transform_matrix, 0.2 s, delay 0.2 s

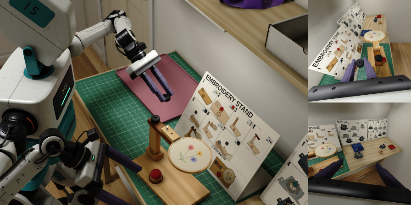R 461 -383 345, 76 6 -65, 9 -100 0, 128. L 489 114 264, 64 -41 -64, -59 -81 -7, 31. Base. Camera 621 -1087 1275, -11 75 -65, 99 14 0
right matrix: 0.642 0.086 0.761 0.461 0.057 -0.996 0.064 -0.383 0.764 0.002 -0.645 0.345; gripper: 0.128
left matrix: 0.488 -0.588 0.645 0.489 -0.424 -0.806 -0.414 0.114 0.763 -0.071 -0.643 0.264; gripper: 0.031
base: 0.000 0.000 0.000

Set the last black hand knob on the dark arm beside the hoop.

right matrix: 0.642 0.087 0.762 0.461 0.057 -0.996 0.066 -0.383 0.764 0.001 -0.645 0.344
left matrix: 0.606 -0.416 0.678 0.507 -0.285 -0.909 -0.303 0.021 0.743 -0.009 -0.670 0.271; gripper: 0.000
